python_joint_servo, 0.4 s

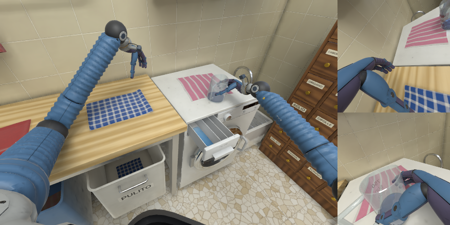R joints 58 23 -52 73 -105 36 -133, 941 23 71, -1 86 -50, 100 2 0, 97, tips 15 -12 142, 23 100 142, 6 101 142, -11 101 137. L joints 47 45 -16 103 46 -96 21, 765 452 206, 0 0 -100, -100 0 0, 116, tips 15 27 139, 23 -111 142, 6 -111 142, -11 -111 137. Torso joints 376. Camera 91 32 580, 71 26 -66, 34 -94 -1
right.servo_j([1.008, 0.403, -0.906, 1.270, -1.828, 0.629, -2.327])
right.gripper.move(0.097)
right.move_thumb(0.015, -0.012, 0.142)
right.move_index(0.023, 0.100, 0.142)
right.move_middle(0.006, 0.101, 0.142)
right.move_ring(-0.011, 0.101, 0.137)
left.servo_j([0.826, 0.788, -0.283, 1.796, 0.801, -1.674, 0.360])
left.gripper.move(0.116)
left.move_thumb(0.015, 0.027, 0.139)
left.move_index(0.023, -0.111, 0.142)
left.move_middle(0.006, -0.111, 0.142)
left.move_ring(-0.011, -0.111, 0.137)
torso.move(0.376)

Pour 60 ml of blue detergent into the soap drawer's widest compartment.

right.gripper.move(0.102)
right.move_thumb(0.016, -0.014, 0.142)
right.move_index(0.023, 0.103, 0.142)
right.move_middle(0.006, 0.103, 0.142)
right.move_ring(-0.011, 0.103, 0.137)
